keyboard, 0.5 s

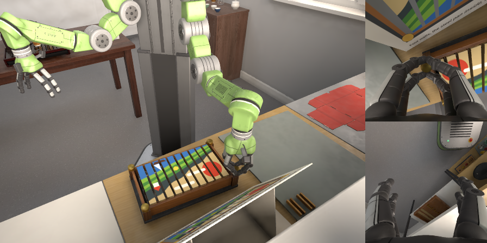R -597 486 859, 0 100 0, 96 0 -28, 126, tips 18 -74 147, 18 74 147, -18 74 147, -18 -74 147. L 160 629 548, 0 100 0, -100 0 1, 0, tips 19 5 146, 18 -5 146, -18 -5 146, -18 6 146. Base. Camera 721, -2 61 79, 100 3 0

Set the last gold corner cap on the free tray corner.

L> a3 f3
